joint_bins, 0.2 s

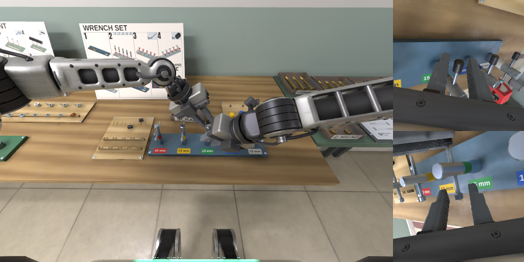R joints 96 44 -112 134 -128 46 -69, 370 -38 81, 35 50 -79, -1 -85 -53, 28. L joints 88 28 -98 95 -76 50 -120, 447 -34 85, -1 -58 -82, -1 -82 58, 25. Torso joints 357. Base. Head 0 50. Camera 117 0 425, 64 0 -77, 0 -100 0

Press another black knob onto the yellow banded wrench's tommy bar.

128 128 128 128 128 128 128 66 128 124 132 113 135 136 119 59 128 128 128 128 128 128
